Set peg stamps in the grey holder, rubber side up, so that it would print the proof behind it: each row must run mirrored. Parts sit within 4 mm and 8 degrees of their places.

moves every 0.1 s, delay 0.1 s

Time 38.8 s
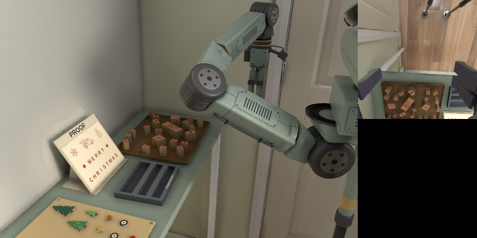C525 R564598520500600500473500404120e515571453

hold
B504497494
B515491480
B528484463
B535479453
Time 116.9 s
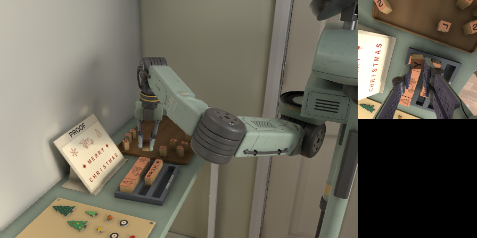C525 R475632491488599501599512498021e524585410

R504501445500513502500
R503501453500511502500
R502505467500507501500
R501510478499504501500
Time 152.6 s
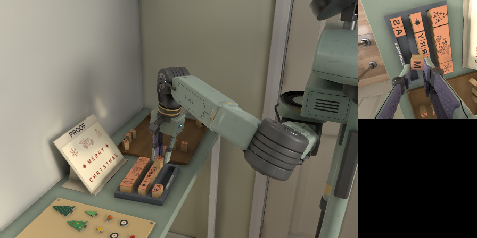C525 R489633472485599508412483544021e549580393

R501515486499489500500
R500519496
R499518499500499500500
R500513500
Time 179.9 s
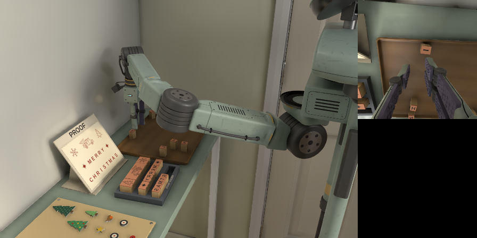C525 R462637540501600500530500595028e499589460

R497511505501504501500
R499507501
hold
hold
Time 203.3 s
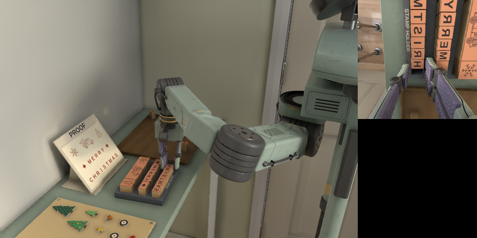C525 R495645486500600500404500526028e530588403

R499480505500501500500e497494505
R497481512500502500500
R495484522500504500500
R494490533500506500500
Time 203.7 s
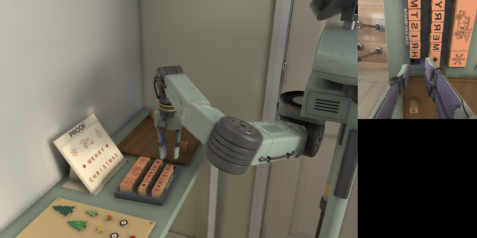C525 R494638489500600500404500528028e529585405

R492497543500507500500
R490500552500509500500
R489500558500510500500
R489500561500510500500e468501555
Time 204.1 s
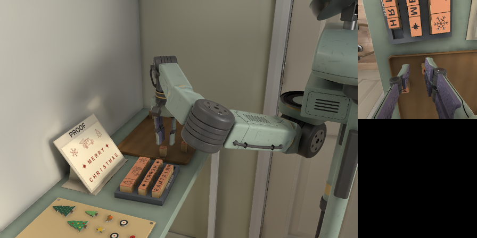C525 R490635510500600500408500540028e517582421

R489500561500510501500e473502556
R489500561501510501500e478503557
R489500561501510500500
R488500561501511500500
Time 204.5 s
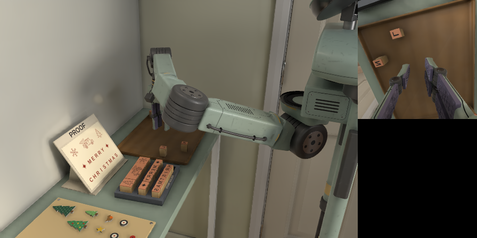C525 R486635533500600499414501552028e505582446

R488500561501511501500
R489501561501510501500
R489501562501510501500
R488501559501510501500
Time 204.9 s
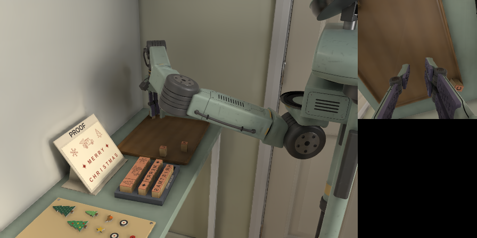C525 R481635564501600499425501566028e501584473

R489500557501510501500
R490501549501508502500
R492504539501507502500
R493509528501505501500
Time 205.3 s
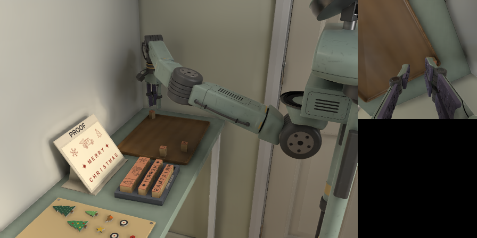C525 R476636587501600500435501576028e505587501

R495512519501503501500
R496512510
R498510503
R499505500500500500500
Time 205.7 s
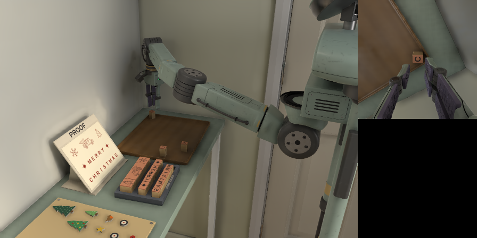C525 R475640594500600500438500578028e509591511

hold
hold
R500504500
R500509501
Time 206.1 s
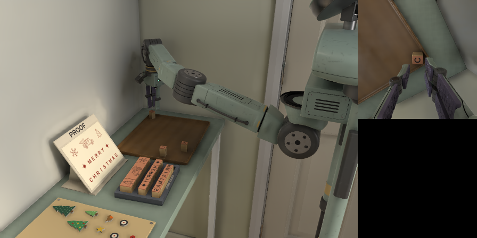C525 R475641594500600500438500579028e509591511

R500514501
R500514500
R500511499
R500505500500500500472
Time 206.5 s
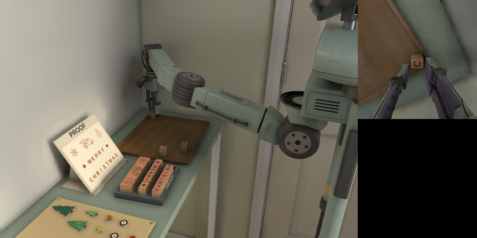C525 R475647594500600500438500578028e508594511

hold
hold
hold
hold
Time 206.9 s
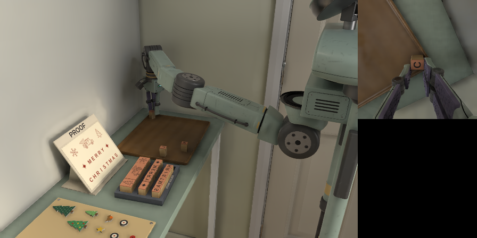C525 R475647594500600500438500578022e508594511

hold
R500499500
R500495500
R500489500
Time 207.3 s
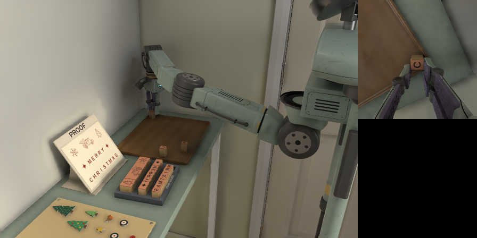C525 R475647594500600500438500578021e508594511

R500482500
R501477499
R501475497
R501476493500499500500
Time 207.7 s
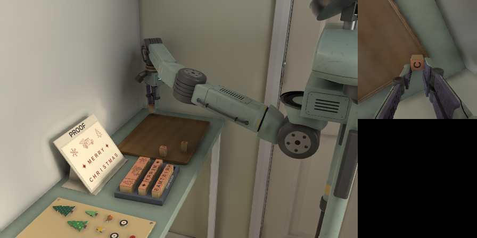C525 R475639594500600500438500579021e509591511

R504484483501497501500
R506491473501495501500
R508496459501493501500
R511499449502491501500
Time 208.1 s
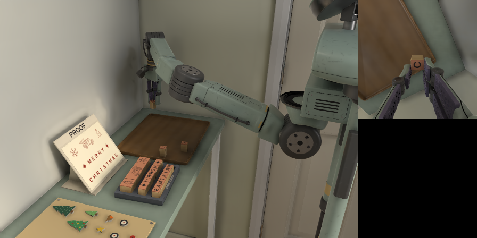C525 R476633587498600501435498576021e506586502

R512500442502490501500e487495431
R513500438501489501500
R514501436501488501500
R514501436501488501500
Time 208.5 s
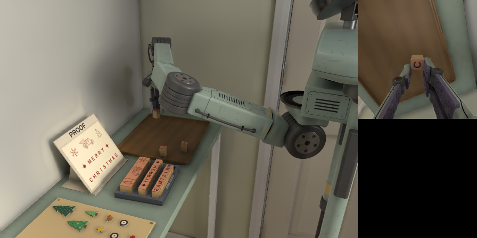C525 R482632560494600504423493564021e501582472

R514500436501488501500
R514500437501489501500
R514500437501489501500
R513500437501489502500e527501439
